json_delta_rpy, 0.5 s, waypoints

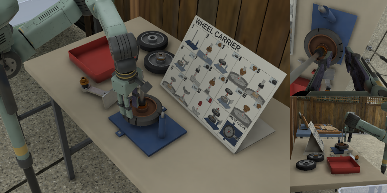R 331 -448 115, 10 -1 -99, -99 10 -11, 35. Base. Camera -391 -926 915, 65 38 -66, 51 -86 0

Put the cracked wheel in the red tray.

{"arm": {"position": {"x": 0.4, "y": -0.1, "z": -36.5}}, "base": {"forward": -0.1, "left": 0.1, "turn_left": 0.0}}
